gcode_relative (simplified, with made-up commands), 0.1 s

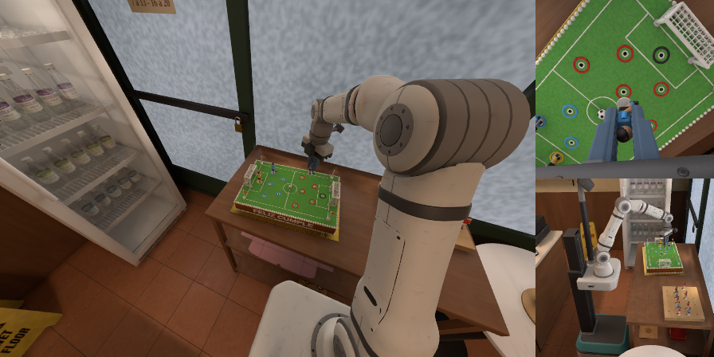R 543 218 204, 0 -1 -100, -58 -82 1, 12. Base. Camera -2 181 679, 64 26 -72, 38 -92 0

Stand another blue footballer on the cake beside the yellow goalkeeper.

G91 G1 X-5.4 Y27.2 Z1.2 A0.1 B0.1 C4.9 S9.4
